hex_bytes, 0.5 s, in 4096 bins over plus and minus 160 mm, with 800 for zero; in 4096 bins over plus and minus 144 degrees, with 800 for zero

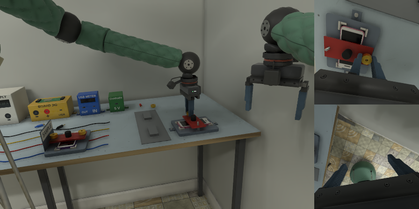R 294 210 527, 0 100 0, 74 0 -67, 110. L 119 324 838, 0 100 0, -21 0 98, 25. Base. Camera 1131, -2 32 95, 100 6 0

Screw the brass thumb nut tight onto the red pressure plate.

8008008008008008000007FE8007FC80080080FA23800800800
